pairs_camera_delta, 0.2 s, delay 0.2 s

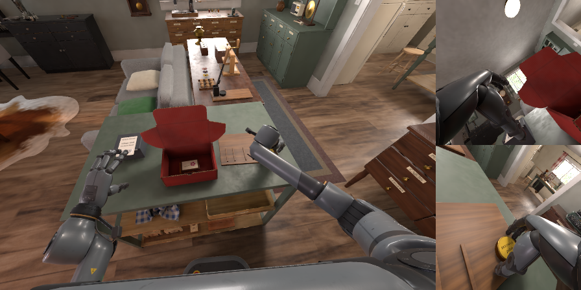R 249 30 786, -1 64 77, 77 -49 41, 70, tips 17 3 124, 27 89 125, 6 90 124, -16 90 121. L -315 82 528, 6 -27 96, -4 96 27, 96, tips 17 13 122, 29 -106 123, 6 -107 125, -18 -107 121. Base. Head -4 50. Camera 649, 0 -64 -77

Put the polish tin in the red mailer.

R: position x=+0 y=-1 z=-1 rotation rx=+0.0 ry=-0.4 rz=+0.3 grip=-15 thumb thumb_x=+0 thumb_y=+7 thumb_z=+0 index index_x=-1 index_y=-9 index_z=+0 middle middle_x=+0 middle_y=-9 middle_z=+0 ring ring_x=+0 ring_y=-9 ring_z=+0 | L: position x=+0 y=+0 z=+0 thumb thumb_x=+0 thumb_y=+0 thumb_z=+0 middle middle_x=+0 middle_y=+0 middle_z=+0 | base forward=+0 left=+0 turn_left=+0.0
